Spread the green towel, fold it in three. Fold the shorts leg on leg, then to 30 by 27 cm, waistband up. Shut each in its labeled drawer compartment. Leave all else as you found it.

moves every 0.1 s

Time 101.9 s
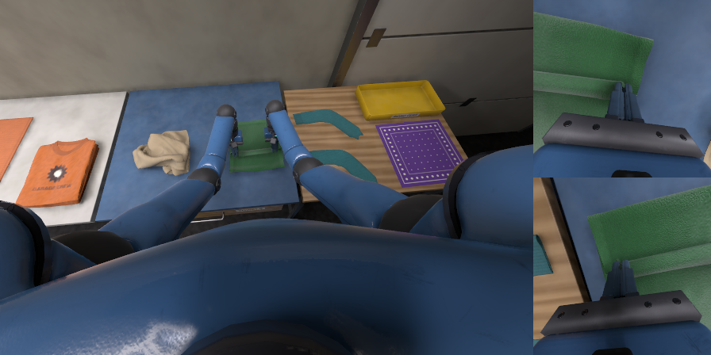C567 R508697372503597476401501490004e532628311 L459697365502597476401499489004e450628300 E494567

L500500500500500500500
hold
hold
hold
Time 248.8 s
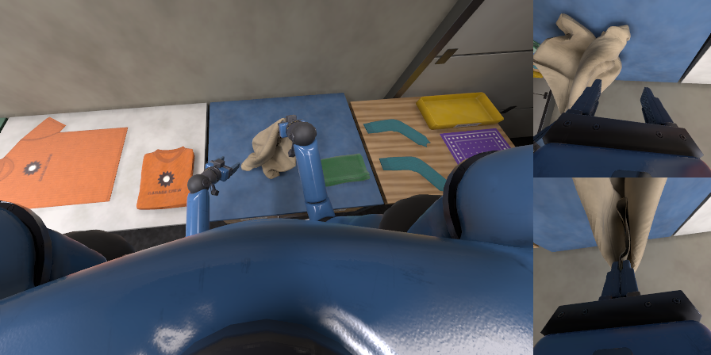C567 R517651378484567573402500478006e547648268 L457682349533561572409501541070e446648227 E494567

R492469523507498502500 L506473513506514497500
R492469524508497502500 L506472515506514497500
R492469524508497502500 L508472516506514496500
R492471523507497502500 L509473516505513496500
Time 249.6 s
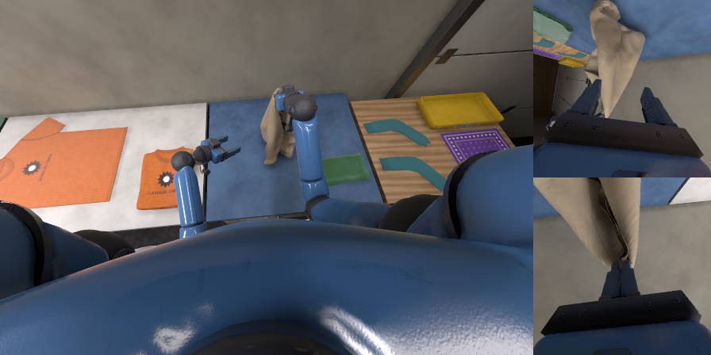C567 R511630395477553582404500472006e543644284 L462663359561547564427500569070e444649245 E494567

hold
R501498499
hold
R500499500
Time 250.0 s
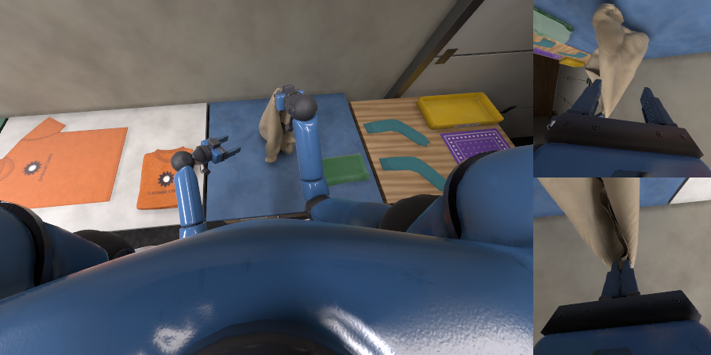C567 R511630395477553582404500472006e543644284 L462662360561547564427500569070e444649245 E494567

hold
hold
hold
hold
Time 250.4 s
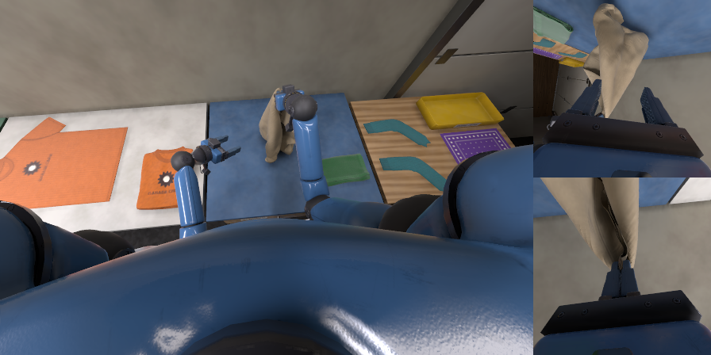C567 R511630395477553582404500472006e543644284 L462663360561547564427500569070e444649245 E494567

hold
hold
hold
hold
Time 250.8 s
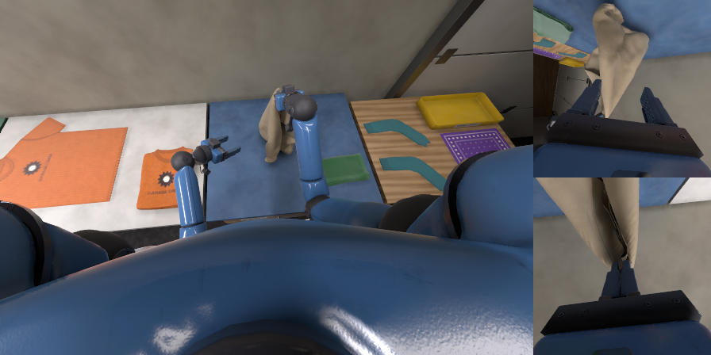C567 R511630395477553582404500472006e543644284 L462663360561547564427500569070e444649245 E494567

hold
hold
hold
hold
hold
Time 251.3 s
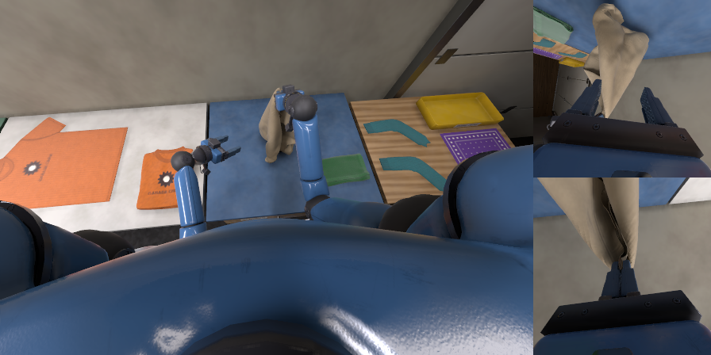C567 R511630395477553582404500472006e543644284 L462663360561547564427500569070e444649245 E494567

hold
hold
hold
hold
hold
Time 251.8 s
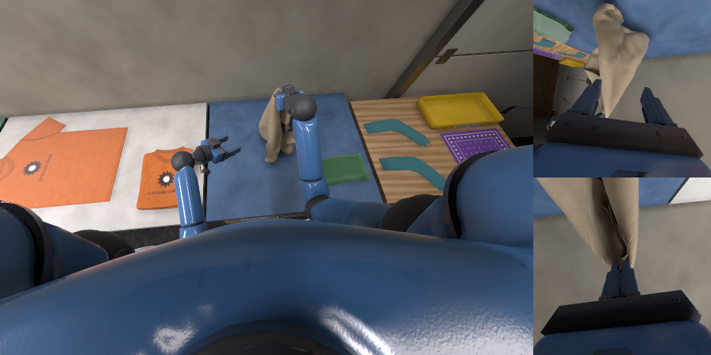C567 R511630395477553582404500472006e543644284 L462663360561547564427500569070e444649245 E494567

R499495505501501500500 L504499503500498500500
R498489512502503500500 L510497506500496500500
R498484518503504501500 L516496508500494500500
R498481523504506501500 L519495510500492500500
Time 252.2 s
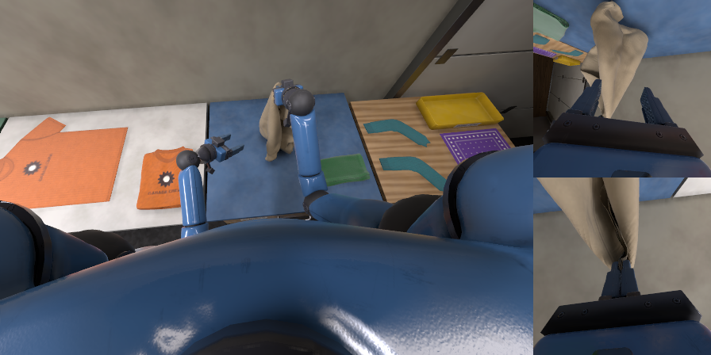C567 R511626400479551584403500476006e541642289 L466662362557547567424500565070e444649245 E494567

R497479526504507500500 L521494511500490500500
R496478526504506500500 L521494511500490500500
R497478525504506501500 L521494511500491500500
R497479524504507501500 L521493511501491500500
